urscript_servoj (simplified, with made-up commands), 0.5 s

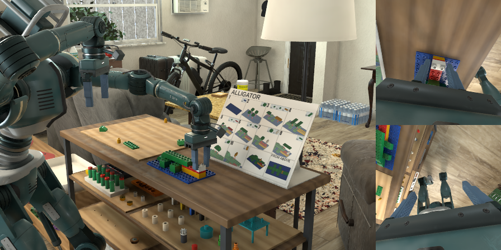R joints 124 39 -89 115 -56 98 -101, 331 -120 327, 0 0 -100, 0 -100 0, 110. L joints 86 4 -101 39 -84 80 -6, 613 80 54, 0 0 -100, -65 -76 0, 40. Torso joints 384. Base. Camera 825 -1292 590, -18 95 -27, 98 18 -1
right: servoj([2.1616, 0.6758, -1.5503, 2.0137, -0.9821, 1.7147, -1.7546])
right: rq_move(0)
left: servoj([1.4974, 0.0734, -1.7568, 0.6825, -1.4655, 1.3955, -0.1027])
left: rq_move(163)
set_torso([0.384])
set_base([0.000, 0.000, 0.0000])

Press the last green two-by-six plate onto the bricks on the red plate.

right: servoj([2.1607, 0.6762, -1.5516, 2.0157, -0.9835, 1.7128, -1.7542])
left: servoj([1.6111, 0.3601, -1.7937, 1.1787, -1.4490, 1.3961, 0.0787])
left: rq_move(151)
set_base([0.000, 0.000, 0.0003])
